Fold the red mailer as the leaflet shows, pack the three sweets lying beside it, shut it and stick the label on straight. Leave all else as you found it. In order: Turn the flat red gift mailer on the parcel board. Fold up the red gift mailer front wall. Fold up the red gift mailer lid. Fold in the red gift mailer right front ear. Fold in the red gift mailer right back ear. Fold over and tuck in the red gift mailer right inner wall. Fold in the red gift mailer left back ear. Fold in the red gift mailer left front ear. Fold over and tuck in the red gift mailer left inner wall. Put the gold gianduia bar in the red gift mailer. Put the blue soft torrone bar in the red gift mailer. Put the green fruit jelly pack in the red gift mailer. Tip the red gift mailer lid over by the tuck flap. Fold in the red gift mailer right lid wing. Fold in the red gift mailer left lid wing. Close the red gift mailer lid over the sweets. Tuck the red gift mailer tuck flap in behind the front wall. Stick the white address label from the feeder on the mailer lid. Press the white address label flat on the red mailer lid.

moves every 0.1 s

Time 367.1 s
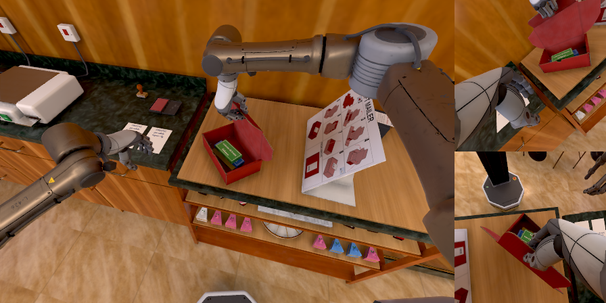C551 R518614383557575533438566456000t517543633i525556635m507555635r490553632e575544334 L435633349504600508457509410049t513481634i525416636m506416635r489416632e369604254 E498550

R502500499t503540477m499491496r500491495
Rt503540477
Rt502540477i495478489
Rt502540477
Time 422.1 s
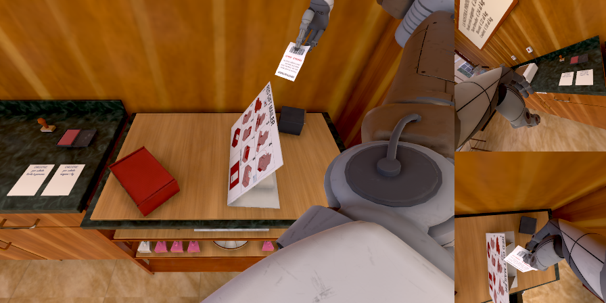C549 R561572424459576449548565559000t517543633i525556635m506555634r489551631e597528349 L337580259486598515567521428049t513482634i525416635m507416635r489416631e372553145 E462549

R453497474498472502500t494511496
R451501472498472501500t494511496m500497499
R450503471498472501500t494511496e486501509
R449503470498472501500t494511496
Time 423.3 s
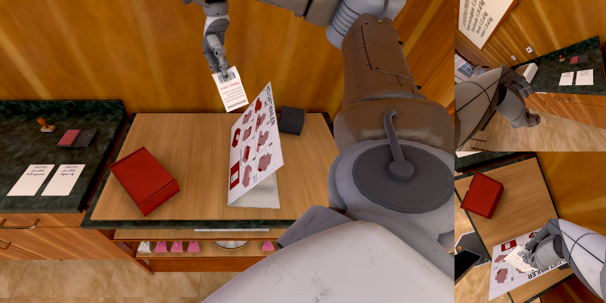C549 R499576386541570441461572558000t517543633i525556635m506555635r489551631e568532362 L337580259486598515567521428049t513482634i525416635m507416635r489416631e372553145 E462549

R449507466498473499500t494511496e451498509
R449507466498472499500t494511496e448495506
R450507466499472499500t494511496e447496503
R450507466499473499500t494511496e445498500
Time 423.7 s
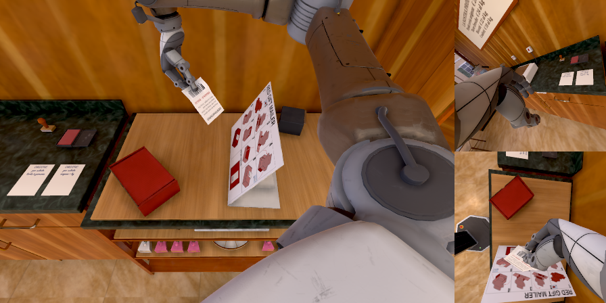C549 R480579374561568459445574539000t517543633i525556635m506555635r489551631e547530365 L337580259486598515567521428049t513482634i525416635m507416635r489416631e372553145 E462549

R450507466499473499500t494511496e442495496
R451508466499472499500t494511496e441499493
R453510467500472499500t494511496e443504490
R456514469500473499500t494511496
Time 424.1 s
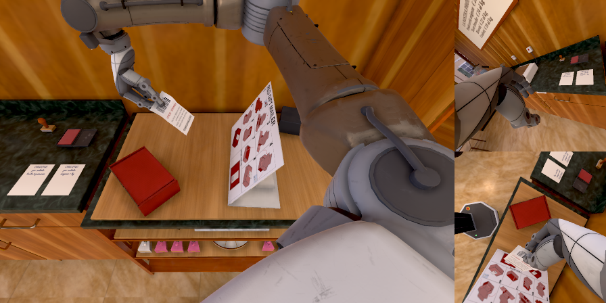C549 R456583360575565491435576509000t517543633i525556635m506555635r489551631e523530363 L338580259486598515567521428049t513482634i525416635m507416635r489416631e373553145 E462549

R459518472500473499500t494511496
R463525477500472499500t494511496
R468533481500472499500t494511496m500497499
R473541486500472499500t494511496
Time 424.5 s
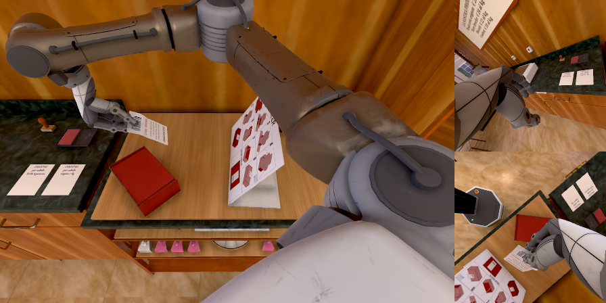C549 R441592352575563519438577485000t517543633i525556635m506555635r489551631e503537356 L338580259486598516567521428049t513482634i525416635m507416635r489416631e373553145 E462549

R477548491500472499500t494511496
R481553495501475500500t494511496m500496498e476530487 Le499502502
R483556497501478500500t494511496e478531486
R484557499500483500500t494511496e481533485
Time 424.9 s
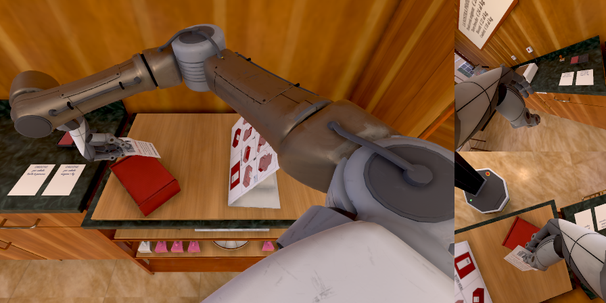C549 R428617349562561549452579462000t517543633i525556635m506555635r489551631e492550351 L338581259486598516567521428049t513482634i525416635m507416635r489416631e373553145 E462549

R484558500500490501500t494511496
R487545500500495501500t494511496
R495522500t494511496
Rt494511496i499495498
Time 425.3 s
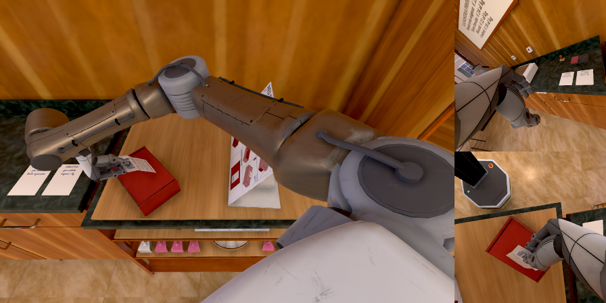C549 R422634349558561555457579457000t517543633i525556635m507555635r489551631e486560345 L338581259486598516567521428049t513482634i525416635m507416635r489416631e373553145 E462549

Rt494511496
Rt494511496
Rt494511496i499496498
Rt494511496
